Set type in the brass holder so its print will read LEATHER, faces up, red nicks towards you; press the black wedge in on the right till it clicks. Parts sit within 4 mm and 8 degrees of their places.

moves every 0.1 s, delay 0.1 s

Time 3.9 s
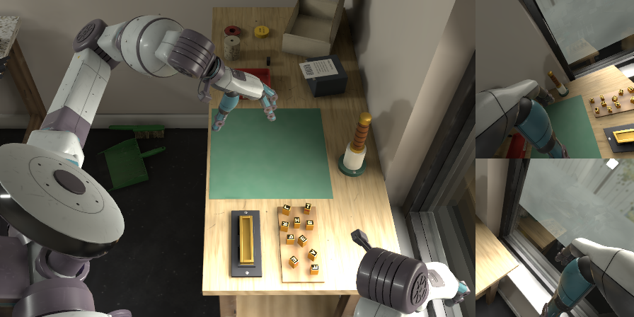C552 R586736347500600500596500530119t521486652i530630654m506630655e527749254 L508739470500600500405500470119t522514652i530370654m506370654e408735535

hold
R500499500 L500498500
R500495500e499493499 L500495500e503501499
R499490500e497487498 L499491500e505500499
R499485500e497482497 L499487500e505496498
R499483500e497480497 L499483499e505491498
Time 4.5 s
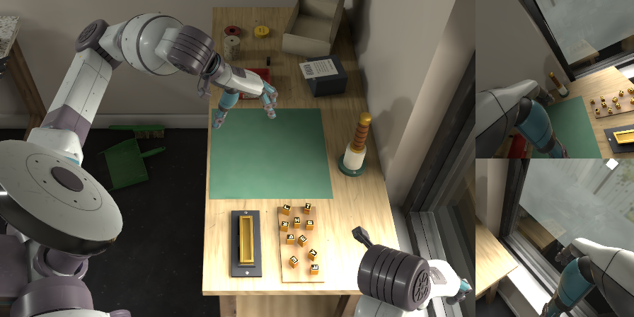C552 R586732347500600500596500530119t521486652i530630654m506630655e526744253 L508735470500600500405500470119t522514652i530370654m506370654e409734535

R500478499e497478499 L500478499e507489498
R500474499e497474499 L500475500e507487497
R500474500e497473499 L500474500e506485497
R500475500500500499500e497474499 L500475500e505483498
R500478500e497477499 L500478500501500499500e503484498
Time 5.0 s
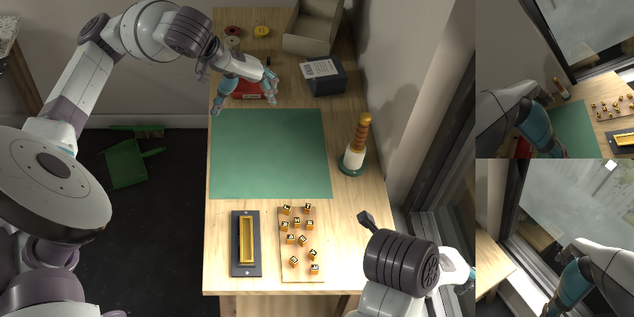C552 R586719347500600500596500530119t521486652i530630654m506630655e525731253 L508722470500600500405500470119t522514652i530370654m506370654e413727533

R500479500e497478499 L500479500e502485498
R500479500e497477500 L500479500e502483498
R500476500e497475500 L500476500e503481498
R500476500e497474500 L500476500e503480498
R500477500e497475499 L500477500e501481498
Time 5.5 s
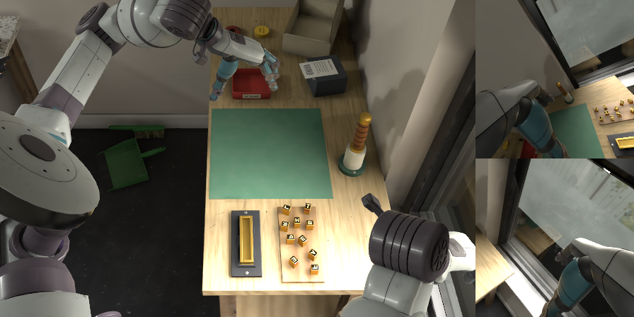C552 R586706347501600500596500530119t521486652i530630654m506630655e523718253 L508710470501600500405501470119t522514652i530370654m506370654e414717532

R500478500e497476499 L500478500e500481498
R499476500e497475499 L500476500e501480498
R499477500e497476499 L500477500e501481498
R499478500e497477499 L500479500e500482498
R500479500e496478499 L500479500e499482498
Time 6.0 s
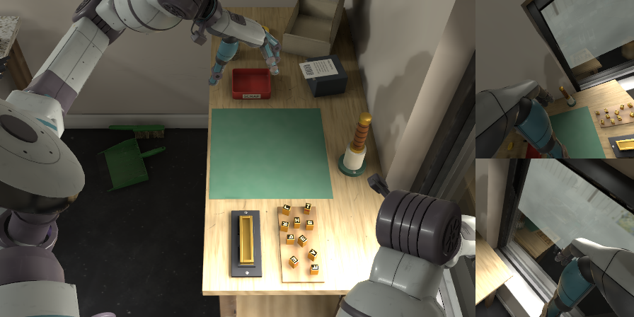C552 R585694347501600500596499530119t521486652i530630654m506630655e522705253 L508698470501600500405501470119t522514652i530370654m506370654e415707531

R500478500e495476499 L499478500e499480498
R500477500500500499500e495475498 L499478500e497480498
R499477500e494475498 L499478500500500499500e497480497
R499477500e494474498 L500477500e497479497
R499478500e493474498 L500479500e496478497
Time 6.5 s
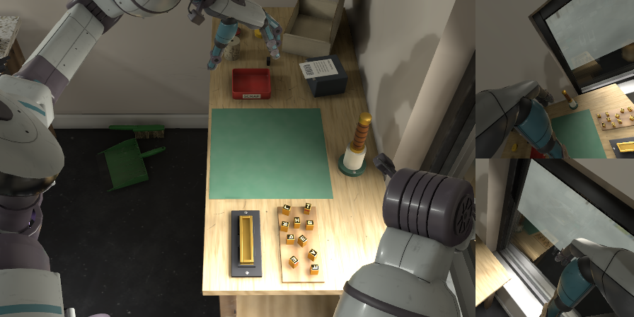C552 R585682347502600500595499530119t521486652i530630654m506630655e519691252 L507685470502600500405502470119t522514652i530370654m506370654e413696530

R499479500e493474499 L499479499e497479496
R500477500e492472499 L499477499e496478496
R500476500e491472499 L500477499e495477495
R499479500e490472498 L500479500e494477495
R500479500e489473498 L500479500e494479495
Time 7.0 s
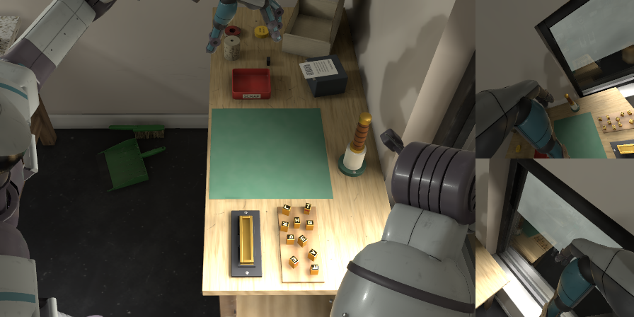C552 R585670347501600500595499530119t521486652i530630654m506630655e515676252 L507674470502600500405502470119t522514652i530370654m506370654e411684527

R500482500e489475499 L500481500e494481494
R500484501e488476500 L500483500e493482493
R501488500e486477500 L501487501e491484492
R502494500e487481500 L502493501500500501500e492488492
R502500500500500501500e492489501 L502498501e497496494
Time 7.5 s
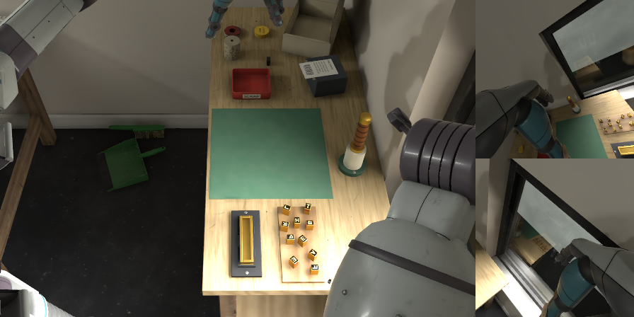C552 R585662347501600500596499530119t521486652i530630654m506630655e508663252 L507666470501600500405501470119t522514652i530370654m506370654e407675524

R503506501e498498501 L502504500500500501500e502504497
R503505502500500501500 L503504500
R502497501
hold
hold
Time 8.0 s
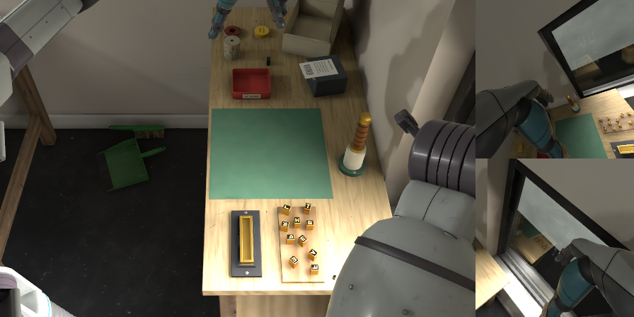C552 R587665347499600500596501530119t521486652i530630654m506630655e508663253 L509668470500600500405500470119t522514652i530370654m506370654e408676523

hold
L499498500 B501504497
B504511492
B508519487
B511525482
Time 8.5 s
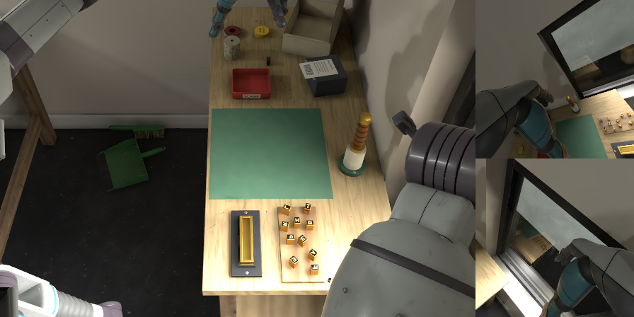C552 R586664346500600500596500528119t521486652i530630654m506630655e506663255 L511667471500600501404501472119t522514652i530370654m506370654e412676527

B513530479
B514532477
B514531477
B513528479
B510523483
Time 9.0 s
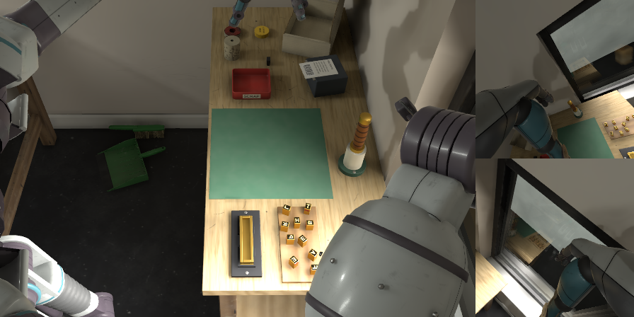C552 R587664349500600500598500520119t521486652i530630654m506630655e500663263 L522667480500600500402500480119t522514652i530370654m506370654e428676541

L500498498500500500500 B507516488
L499498498 B504509494
hold
hold
hold
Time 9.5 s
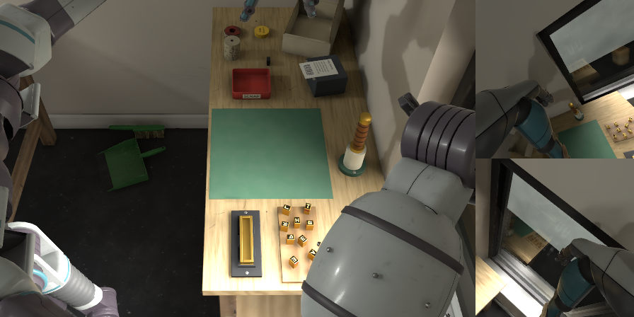C552 R588664349500600500598500518119t521486652i530630654m506630655e498663265 L525667481500600500402500482119t522514652i530370654m506370654e433676545

hold
hold
hold
hold
hold
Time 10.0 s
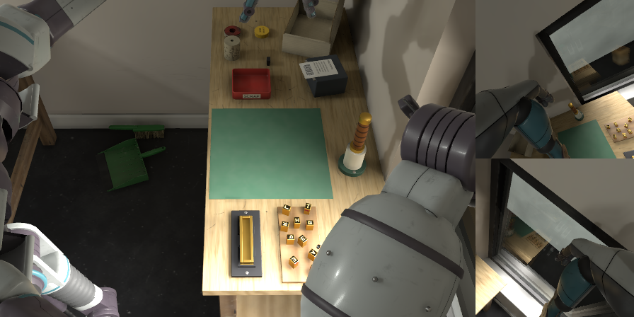C552 R588664349500600500598501518119t521486652i530630654m506630655e498663265 L525667481500600500402500482119t522514652i530370654m506370654e432676545

hold
hold
hold
Li499500500m500510500
Li496500500m500537493
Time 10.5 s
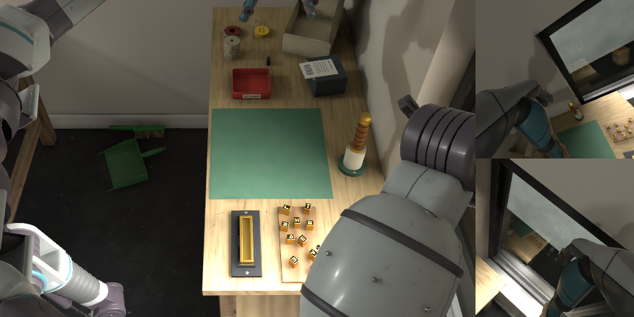C552 R588664349500600500598500518119t521486652i530630654m506630655e498663265 L525667481500600500402500482119t522514652i530370654m506373655e433676545

Li493500499m501564468
Li493500499m502558450
Lm503532451
R500500500 L500500500
hold
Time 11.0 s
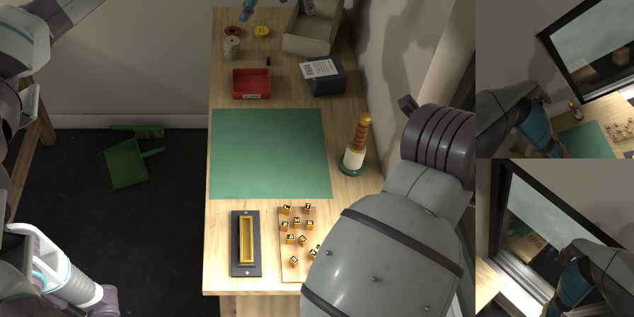C552 R587664349500600500598500518119t521486652i530630654m506630655e498663265 L525667481500600500402500482085t522514652i521371653m508445596e432676545

Lm500501496
Lm500500498
L500501500t500499500i500508502
L503509497t500495501i500512502
L507519495t500493501i500513501
L511533492500502500500t500491501i500511500
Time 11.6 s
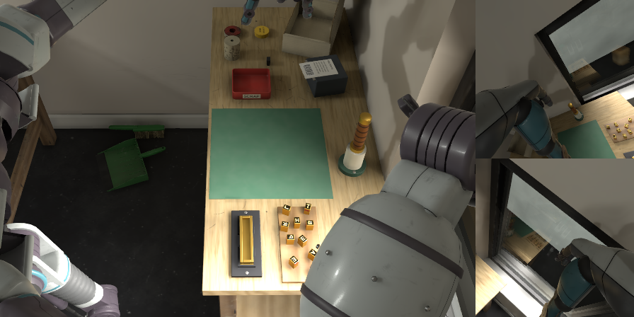C552 R587664349500600500598500518119t521486652i530630654m506630655e498663265 L527671480500600500402500482074t522509653i521383655m508445593e433678545

L515543489500503500500t500490500i500510500
L518552487500504500500t500489500i500510500
L520556486500505500500t500489500i500510500
L520560485500505500500t500490500i500510500e499525495
L520560484499505499500t500490500i500510500e500524494
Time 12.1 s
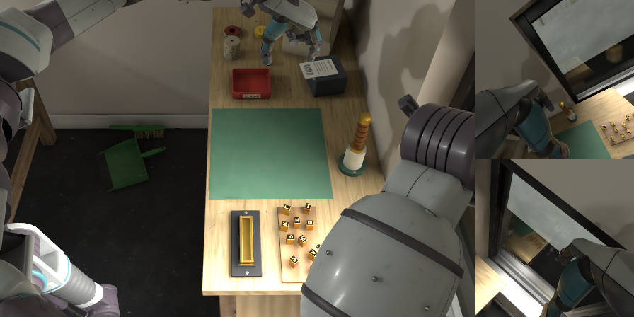C552 R588664349500600500598500518119t521486652i530630654m506630655e498663265 L536698473499600500401499490049t522492653i521400654m508445593e433690543

L520560484499505499500t500489500i501511500
L521561485500505499500t500489500i501511500
L521560485500505499500t500489500i501510500
L521560485500505499500t499490500i500504500
L521560485500505499500t500490500i500503500e505525488
